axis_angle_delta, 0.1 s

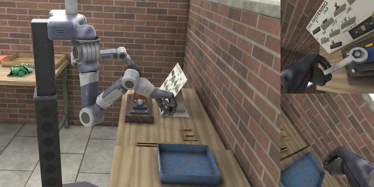R 422 -436 292, 34 -23 -91, 94 4 34, 0, tips 15 44 124, 24 51 125, 5 50 125, -10 41 60, -21 40 54. L 483 435 165, -3 22 -98, -99 -14 0, 15, tips 14 -33 124, 24 -62 126, 6 -64 124, -10 -42 56, -22 -42 51. Base. Camera -32 -1515 820, 26 90 -36, 96 -26 5

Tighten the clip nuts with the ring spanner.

right position: -0.1 0.0 0.0; rotation: 0.92 -0.38 0.08 0.1; gripper: 0.1; thumb: -0.1 0.2 -0.1; index: -0.1 -0.2 -0.1; middle: 0.0 -0.1 0.0; ring: 0.0 0.0 -0.1; little: 0.0 0.0 -0.1
left position: 0.0 -0.3 0.9; rotation: -0.98 -0.20 0.00 0.5; gripper: 0.0; thumb: 0.2 -1.8 -0.6; index: -0.2 1.3 -0.4; middle: 0.0 0.5 -0.2; ring: 0.0 0.0 0.0; little: 0.1 0.1 0.0
base: 0.0 0.0 0.0
